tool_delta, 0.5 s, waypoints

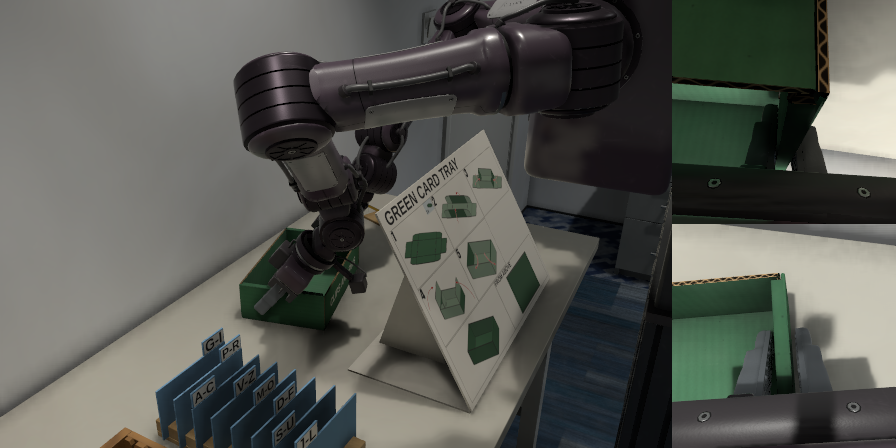R -62 582 1146, -60 78 17, 27 0 96, 17. L -122 580 936, -61 77 17, -27 0 -96, 10. Base. Camera 614, 0 42 91, 100 1 0

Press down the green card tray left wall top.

R495501506500503500500 L510500512500498500497 B500500500
